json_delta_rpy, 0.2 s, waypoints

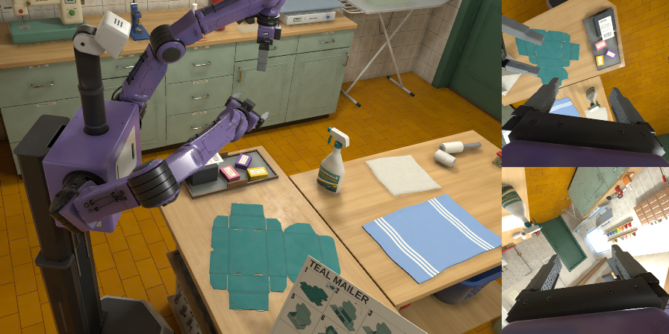R 475 186 1336, 23 94 -25, -88 31 37, 94. L 493 318 1435, 0 0 -100, 0 100 0, 94. Base. Camera 495 -1104 2111, 0 79 -62, 99 7 9

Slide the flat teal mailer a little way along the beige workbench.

{"right": {"position": {"x": 3.5, "y": -31.7, "z": -54.5}, "rotation": {"roll": -26.4, "pitch": -11.0, "yaw": 12.7}}, "left": {"position": {"x": -0.3, "y": 0.3, "z": 0.3}}, "base": {"forward": 0.0, "left": 0.0, "turn_left": -0.1}}
